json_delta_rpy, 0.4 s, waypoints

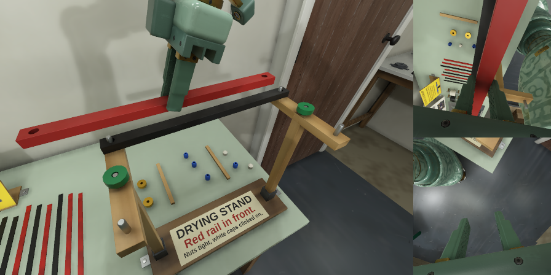R 325 -300 1163, -1 -1 -100, 95 -32 0, 40. L 397 64 1195, -15 30 -94, -89 -46 -1, 21. Base. Head 2 44. Camera 164 3 1338, 72 3 -69, 4 -100 0

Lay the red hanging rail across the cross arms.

{"right": {"position": {"x": -0.1, "y": -0.2, "z": -0.1}}, "left": {"position": {"x": -62.8, "y": -103.6, "z": 0.4}, "rotation": {"roll": -0.1, "pitch": 0.9, "yaw": 1.5}, "grip": 0.00}, "base": {"forward": 0.0, "left": 0.1, "turn_left": 0.0}}
